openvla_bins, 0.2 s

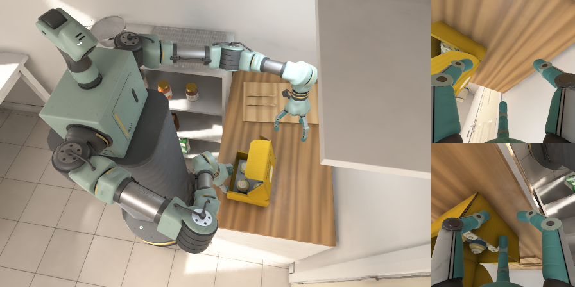R 36 153 1109, 31 34 89, -27 -86 42, 55, tips 0 -36 147, 31 18 147, -31 18 147. L 317 -60 1053, 7 74 67, 63 -55 54, 115, tips 0 66 147, 57 -33 147, -57 -33 147. Base. Camera 1099, -2 -49 -87

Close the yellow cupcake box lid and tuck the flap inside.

137 129 127 128 124 122 100 128 128 127 128 128 128 128 128 128 128 128 128 128 128 128 208 128 128 128 128 128 128 128 128 128 128 128 128
